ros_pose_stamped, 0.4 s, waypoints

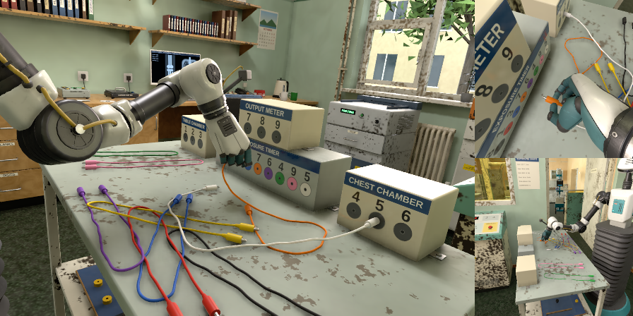R 538 -423 881, 57 16 -81, -36 -83 -42, 0, tips 17 36 105, 18 57 107, 7 45 63, -10 43 56, -22 42 51. Base. Camera -166 -750 1109, 87 41 -27, 44 -89 8
pose: {position: {x: 0.5376, y: -0.4228, z: 0.8810}, orientation: {x: -0.918, y: 0.245, z: -0.268, w: 0.159}}
gripper: {position: 0.0002}
thumb: {thumb_x: 0.0168, thumb_y: 0.0357, thumb_z: 0.1052}
index: {index_x: 0.0185, index_y: 0.0573, index_z: 0.1075}
middle: {middle_x: 0.0066, middle_y: 0.0446, middle_z: 0.0629}
ring: {ring_x: -0.0099, ring_y: 0.0430, ring_z: 0.0558}
little: {little_x: -0.0219, little_y: 0.0421, little_z: 0.0507}
base: {forward: 0.0000, left: 0.0000, turn_left: 0.000}

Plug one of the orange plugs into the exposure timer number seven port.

pose: {position: {x: 0.5370, y: -0.4235, z: 0.8809}, orientation: {x: -0.918, y: 0.243, z: -0.268, w: 0.159}}
gripper: {position: 0.0000}
thumb: {thumb_x: 0.0208, thumb_y: 0.0566, thumb_z: 0.0913}
index: {index_x: 0.0235, index_y: 0.0356, index_z: 0.0912}
middle: {middle_x: 0.0066, middle_y: 0.0446, middle_z: 0.0628}
ring: {ring_x: -0.0100, ring_y: 0.0432, ring_z: 0.0557}
little: {little_x: -0.0213, little_y: 0.0417, little_z: 0.0510}
base: {forward: 0.0237, left: 0.0380, turn_left: -0.035}
